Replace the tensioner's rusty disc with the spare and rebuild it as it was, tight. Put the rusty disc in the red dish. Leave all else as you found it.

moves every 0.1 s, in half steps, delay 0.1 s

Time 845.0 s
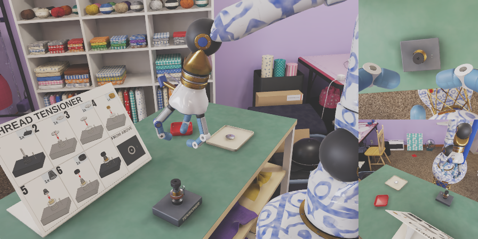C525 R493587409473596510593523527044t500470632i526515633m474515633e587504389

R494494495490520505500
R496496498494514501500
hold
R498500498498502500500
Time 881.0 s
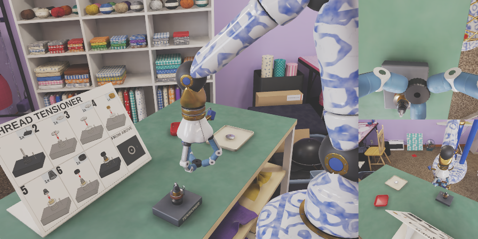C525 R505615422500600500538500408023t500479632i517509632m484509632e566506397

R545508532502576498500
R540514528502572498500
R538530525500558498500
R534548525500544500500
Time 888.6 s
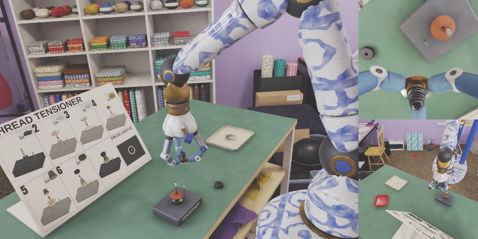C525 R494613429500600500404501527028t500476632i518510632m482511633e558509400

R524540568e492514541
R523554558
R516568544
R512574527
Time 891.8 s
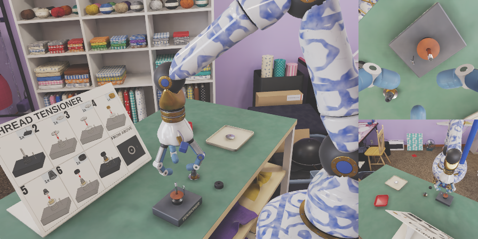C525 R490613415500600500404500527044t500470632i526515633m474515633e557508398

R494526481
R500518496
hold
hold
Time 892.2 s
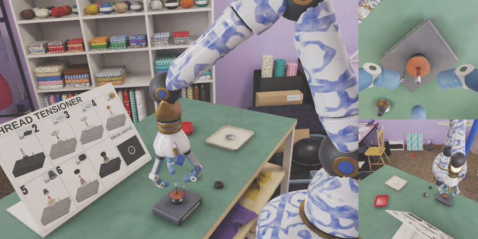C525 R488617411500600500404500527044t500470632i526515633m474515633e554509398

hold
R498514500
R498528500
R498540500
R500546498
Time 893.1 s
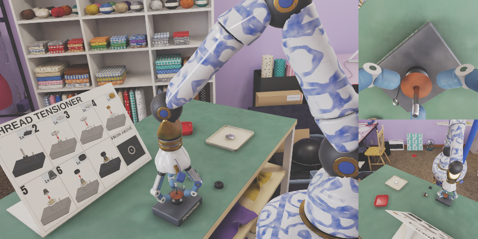C525 R488629410500600500404500527044t500470632i526515633m474515633e548513401

hold
hold
Rt500506501i495497500m504498500
hold
Rt500505500m504498500
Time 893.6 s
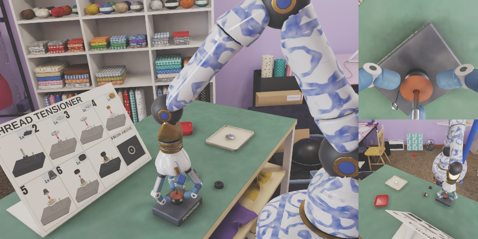C525 R488630410500600500404500527042t500471632i525515633m475515633e547513401

Rt500504500i495497500m504497500
Ri495497500m504497500
Rt500498500i495497500m504498500
Rt500499499i499499499m501500499
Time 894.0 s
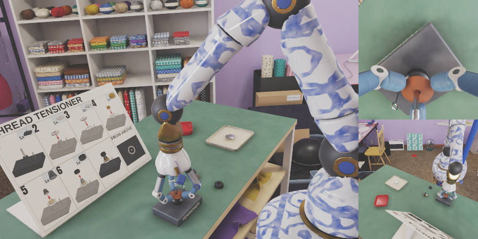C525 R488630410500600500404500527030t500477633i520511633m479512633e547513401

Rt500502498i497498497m503498498
Ri496498496m504498497
Rt500504499i495498498m505497498
hold
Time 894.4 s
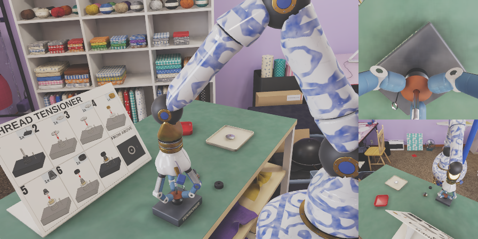C525 R488630410500600500404500527028t500476632i518510632m481511632e547513401

Ri496498499
Rm504498498
hold
hold
R500488500
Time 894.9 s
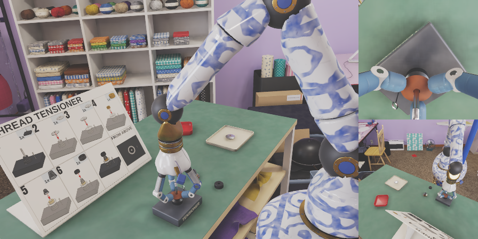C525 R488630410500600500404500527027t500477632i517510632m481511632e548513401

R500474500
R500460500
R498452502
R500448502
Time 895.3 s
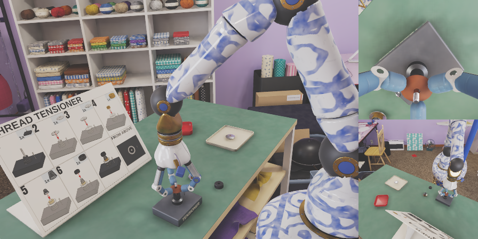C525 R488623410500600500404500527027t500477632i517510632m481511632e551511400

R500448504500502500500
R499450528502504502500
R501456556505508507500
R504470591509512511500
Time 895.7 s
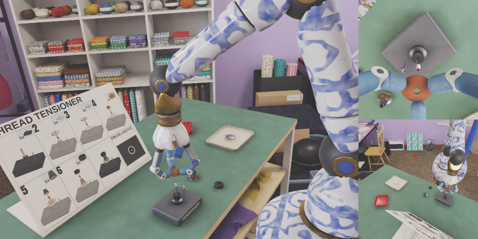C525 R488611417497600502405497530027t500477633i517510633m481511632e558508397

R506484615511514515500
R505490627513516517500
R505492627513518517500
R505494627513518517500
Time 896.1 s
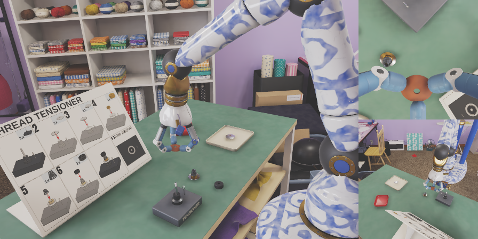C525 R488608440488599509409485539027t500477633i517510633m481511632e560508400

R503496627515518517500
R503500629513518515500
R504502629511518511500
R503506629507518507500
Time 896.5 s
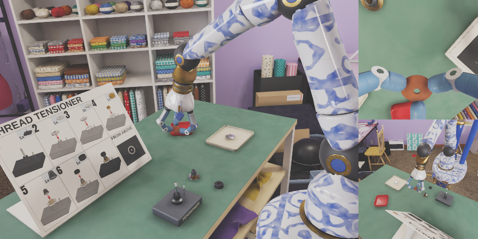C525 R488608468479596520418471549027t500477633i517510633m481511632e558511408

R503510629504520504500
R501514629502520502500e475548576
R501516629502520500500
R503520629502520500500t500503498i497497498m504499498
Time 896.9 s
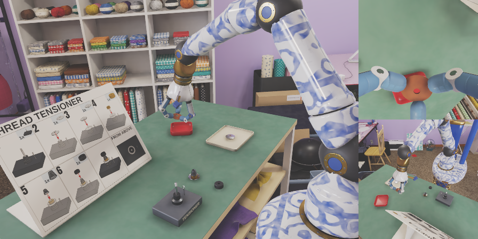C525 R489610497480595524427469560027t500477633i517510633m481511632e553519423

R501524625502520500500
R502538617502516500500
R499550600502510502500
R500548570
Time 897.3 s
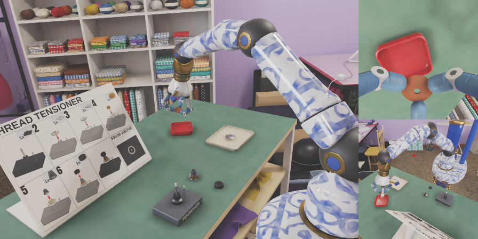C525 R489616523484595526435470569027t500477632i518510633m481511632e546536440

R499536538
R499518516
R499506506502500500500
hold
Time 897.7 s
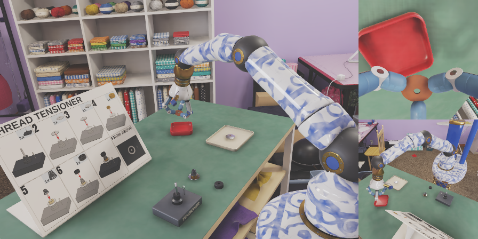C525 R489622531483595527436469570027t500477632i518510633m481511632e544547448

hold
R496516498
R492534497
R492548499
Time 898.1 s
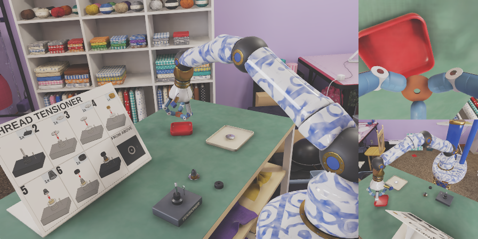C525 R489625531483595527436469570027t500477632i518510633m481511632e543548448

R494552499
R496542500
R498526500
R500514498
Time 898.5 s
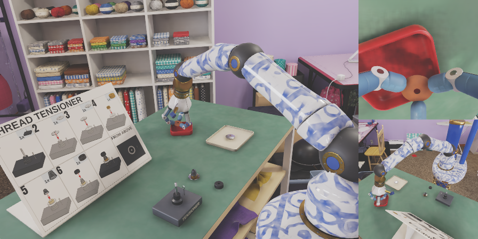C525 R488635531483595527436469570027t500477632i518510633m481511632e542552449

hold
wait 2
Rt500502499i498497499m503499499
R500498500t500501500i499499500m501500500
Rt500499500i501500500m499500500
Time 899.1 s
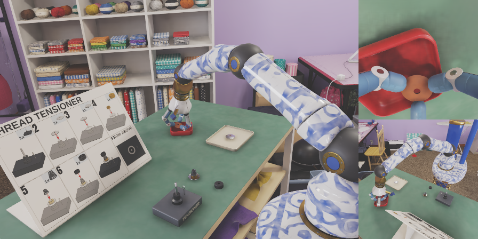C525 R488636531483595527436468570027t500477632i518510633m481511632e541553449

R500498500t500498500i501501500m498501500
Rt500497500i502501500m498501500
Rt500497500i503502500m497502500
Rt500495500i507504500m494503500
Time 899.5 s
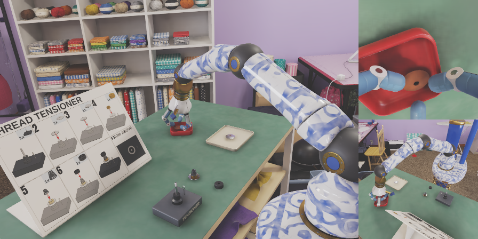C525 R488636531483595527436468570031t500475633i519511633m480512632e542553449

hold
hold
hold
hold
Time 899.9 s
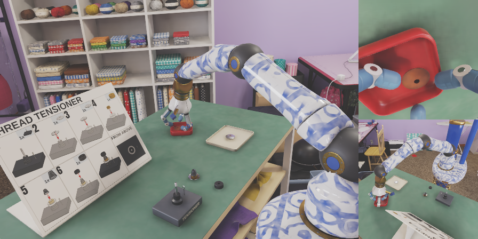C525 R488636531483595527436468570042t500470633i525514633m475514632e542553449

hold
R500498500
hold
R500496500
R500482500
R502464498
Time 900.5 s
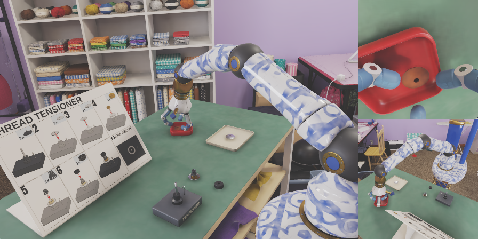C525 R488635531483595527436468570043t500470633i526515633m474515632e542553449

R513440493
R526426484
R551444468492496495500
R574470456485490489500
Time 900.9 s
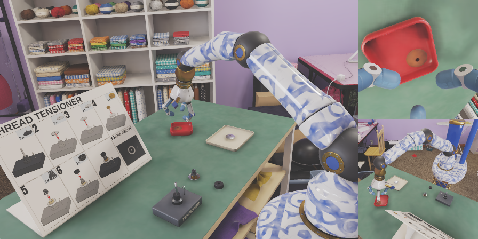C525 R492622528483595527435469570043t500470633i526515633m474515632e544545446

R587490452483490486500
R591496448483492488500
R589498446483492488500
R589500446485490489500
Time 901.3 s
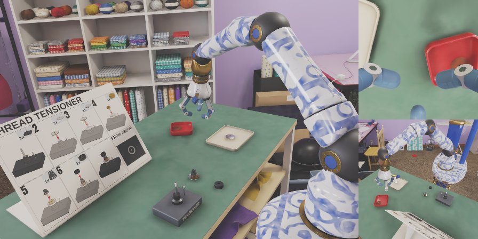C525 R511620518490598515428482568043t500470633i526515633m474515632e554533442

R589500448485490489500
R589502448483492488500
R581516453485492489500
R568530460487492491500
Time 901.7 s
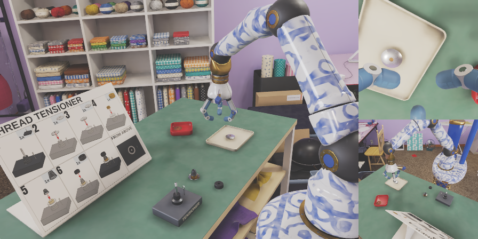C525 R532621505498600503423496563043t500470633i526515633m474515632e564524436

R540536476
R517536489
R504522498498500498500
hold
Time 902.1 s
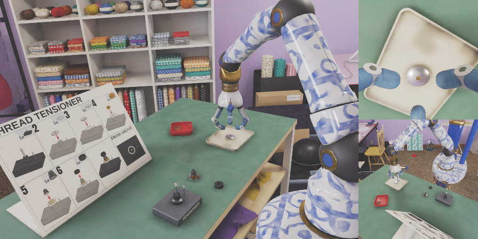C525 R538628502500600500421500562043t500470633i526515633m474515632e565524436

R500500500
hold
R500502500
R499512506
R499522510
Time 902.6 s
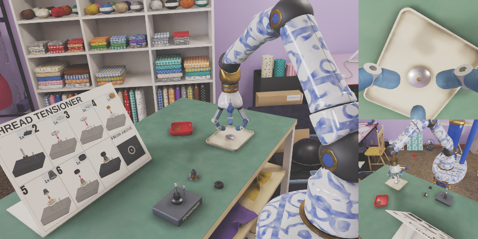C525 R538628502501600500421501562043t500470633i526515633m474515632e565525437

R499536514
R499544514
R499538508
R502526500
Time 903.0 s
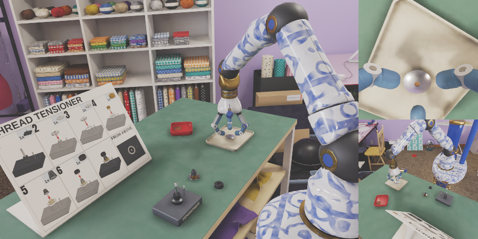C525 R538636504501600499421501562043t500470633i526515633m474515632e563529442

R502512498
hold
hold
hold
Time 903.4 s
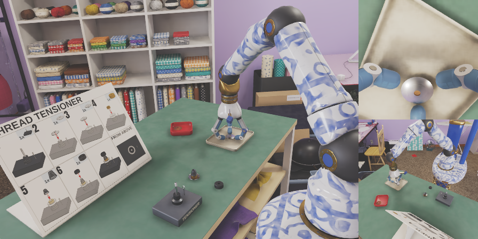C525 R538639505501600500421501562043t500470633i526515633m474515632e563530443

Rt500506500i495497500m504498500
hold
R500498500t500506500m504498500
Ri496498500m504498500
Rt500503500m504498500
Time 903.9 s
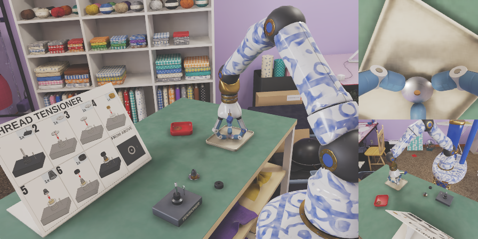C525 R538639505501600500421501562033t500476633i521512633m478513632e563530443

Rt500498500i499500500m501500500
Rt500500499i497498498m503498498
Rt500501499i496498498m504498498
Rt500503499i495497498m504497498
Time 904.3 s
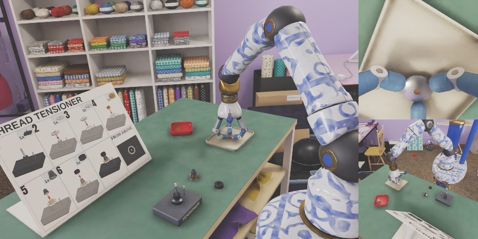C525 R538639505501600500421501562029t500476632i518511632m480512632e563530443

Ri496498498m503498499
Rt500502499i497498498
hold
hold
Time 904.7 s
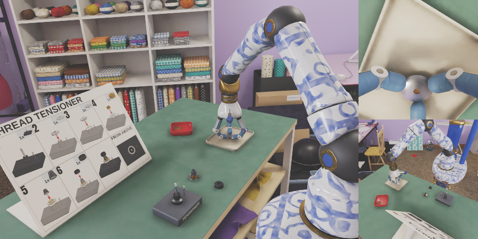C525 R538639505501600500421501562028t500477632i518510632m480511632e563530443

R500484500
R498462498
R493436489
R486418477502500500500
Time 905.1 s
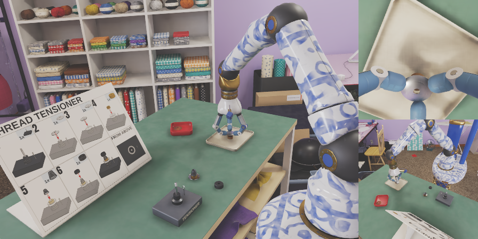C525 R537633504501600500421501562028t500477632i518510632m480511632e563529441

R472426449508494505500
R460446426511490509500
R456460414513488511500i497499499
R454468412513488511500t500503498
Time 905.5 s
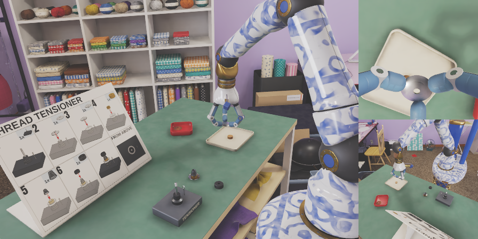C525 R531619492496600507419493558028t500477632i518510632m480511632e565517427

R452472409511488509500i496498498m504498497
R452474409511490509500
R450476407511490511500t500502499i497498498m504498498
R450480407511488511500i497499499m503498499
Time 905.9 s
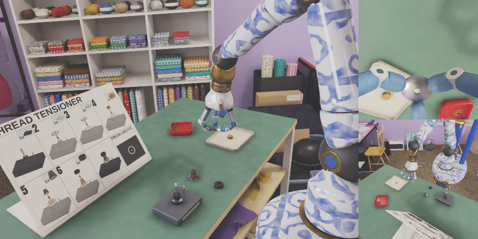C525 R520613472487598516415481549028t500477632i518510632m481512632e569508409

R450484407506488505500
R450488409500490500500
R450494409495490493500
R448498409489488489500i496498498m504497498
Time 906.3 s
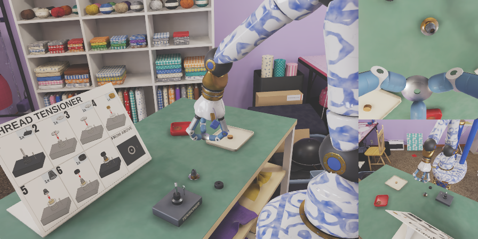C525 R509610451483597518412477541028t500477632i518510633m480512632e572505396

R446502411487488487500t500503499
R448506411487488487500
R448506409487488489500
R448508409487490489500m505497497
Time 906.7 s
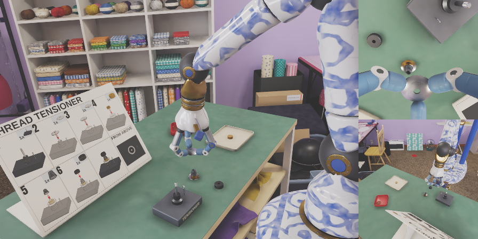C525 R498610430492599509407489534028t500477632i518510633m480511632e567506395

R450514413487490487500e453516526
R455522424487490489500
R470530451491494493500
R488532477t500502499i497498498m503498498
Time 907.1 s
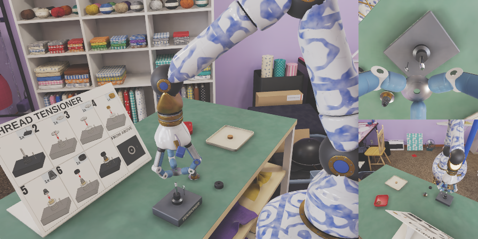C525 R488614412501600500404500528028t500477632i518510633m481511632e558509400

R497520494
Ri498499498
hold
hold
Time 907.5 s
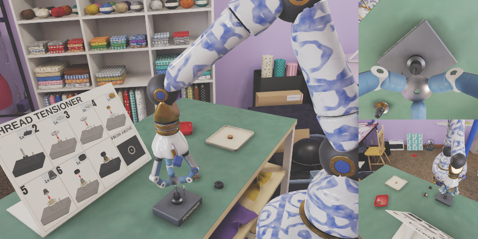C525 R487618410501600499404501528028t500477632i518510632m481511632e554510401

R504510500
R506518501
R504516500
R502510500
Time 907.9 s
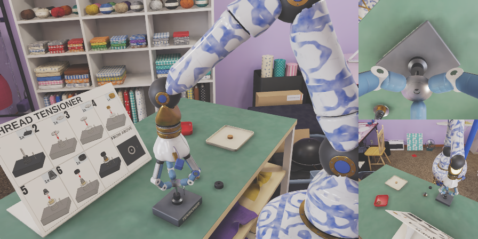C525 R488621410501600499404501528028t500477632i518510632m481511632e553511402

hold
hold
hold
R500512500
R500526500
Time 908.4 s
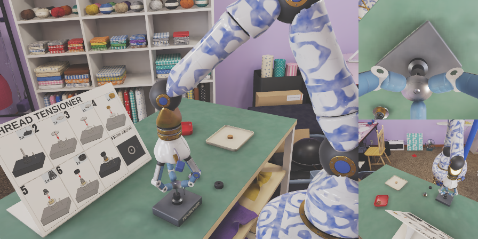C525 R488621410501600499404501528028t500477632i518510632m481511632e553511402

R500534500
R500534498
R500524500
R500512500
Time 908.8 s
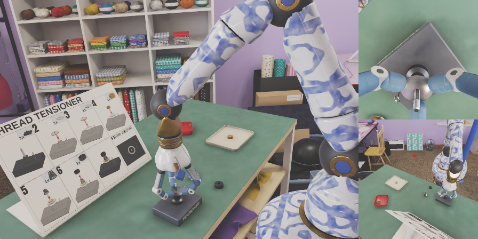C525 R488628410501600499404501528028t500477632i518510632m481511632e549513404

R500504500
hold
hold
Rt500501499i498499500m502498499
R500500500500504500500i499500500m501499500
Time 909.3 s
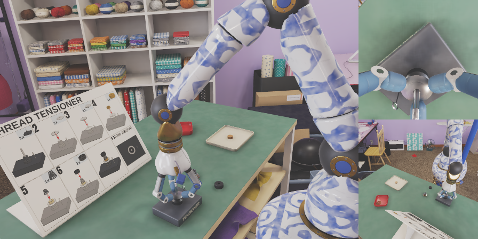C525 R488630410501600499404501528028t500477632i518510632m481511632e548513405

Rt500499500i501500500m499500500
R500500500500504500500t500498500i501501500m499501500
R500500500500506500500t500497500i502501500m498501500
R500498500t500497500i503502500m497502500
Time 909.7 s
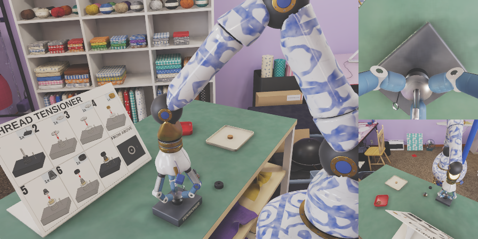C525 R488630410501600499405501530029t500476632i518511632m480511632e548513405

R500484500t500495500i507504500m495503500
R500466500500498500500m495503500
R502440504500494500500
R505424514500492500500
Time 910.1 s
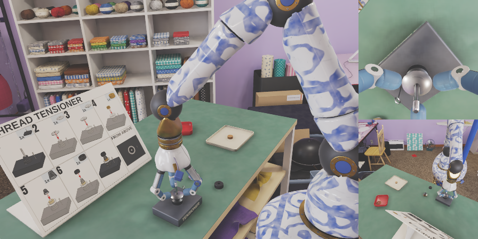C525 R488626410501600499405501532040t500471632i524514632m476514632e550512403

R516444546
R527476577500498500500
R532496593
R534506595
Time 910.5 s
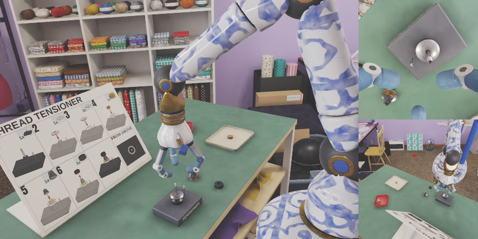C525 R492615422500600500404500528044t500470632i526515632m474515632e558509403

R534516591
R532526589
R524550566
R514570541
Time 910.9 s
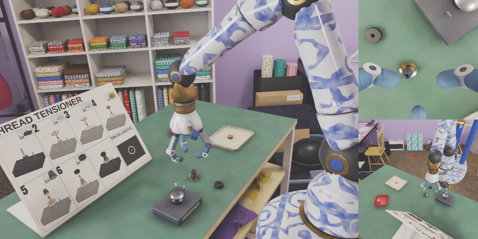C525 R499619442500600499404500528044t500470632i526515632m474515632e557512411

R506562519
R502542504e488514525
R500520498
hold
